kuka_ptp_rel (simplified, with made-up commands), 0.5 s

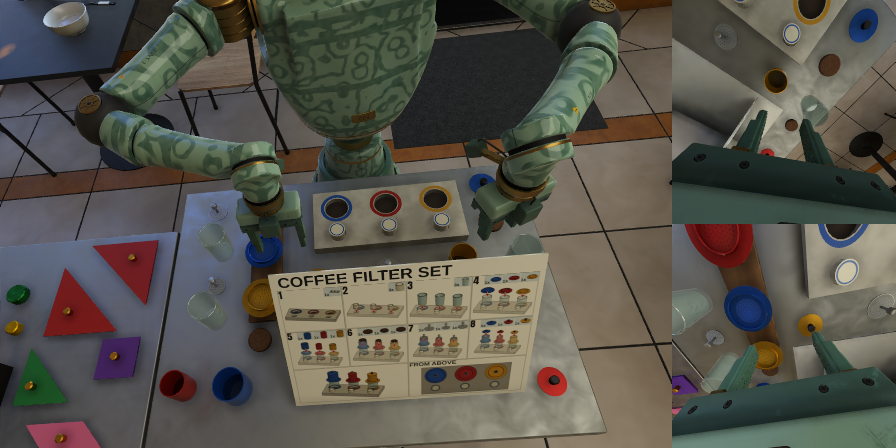R joints 84 56 -87 116 107 -101 100, 442 -252 125, 12 -1 -99, 13 99 0, 76. L joints 94 22 -85 72 126 -116 100, 561 129 196, -1 0 -100, -19 98 0, 47. Torso joints 369. Base. Camera 867 -176 838, -52 5 -85, 24 97 -9

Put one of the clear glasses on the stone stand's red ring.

R: PTP_REL {A1 0.54, A2 6.12, A3 5.12, A4 -18.24, A5 9.94, A6 -4.18, A7 -34.20}
SET_base({forward -0.1, left -0.2, turn_left 0.05})
